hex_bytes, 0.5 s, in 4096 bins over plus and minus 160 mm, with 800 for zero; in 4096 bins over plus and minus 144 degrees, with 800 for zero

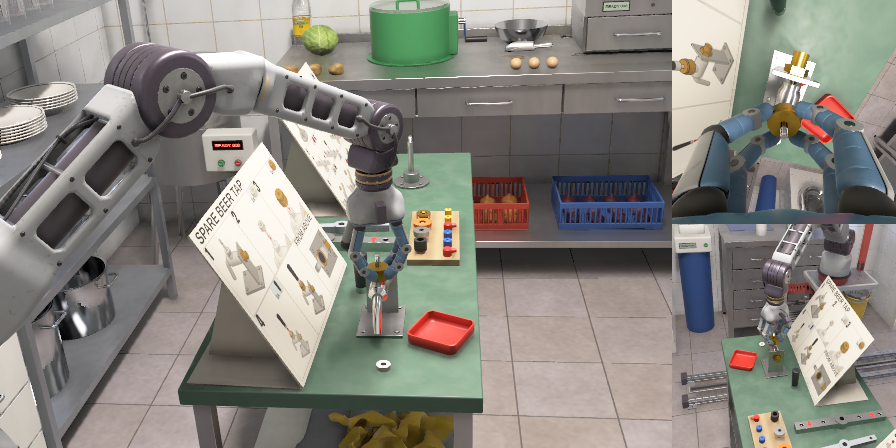R 29 631 1213, 0 100 0, 98 0 17, 22, tips 19 -19 146, 18 19 147, -18 13 145, -18 -12 146. Camera 754, -3 41 91, 100 7 0

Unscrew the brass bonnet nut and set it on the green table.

8057F87FC7FF801493F05800800800800800800800800800800800800
